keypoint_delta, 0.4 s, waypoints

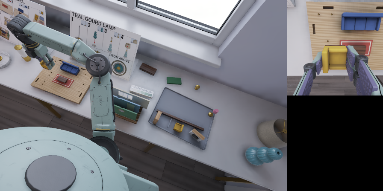R -437 772 532, 0 100 -1, 94 -1 -34, 43. Base. Camera 911, 11 90 43, 99 -12 0

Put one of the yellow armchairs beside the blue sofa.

R479566506508500499489501505 B500500500
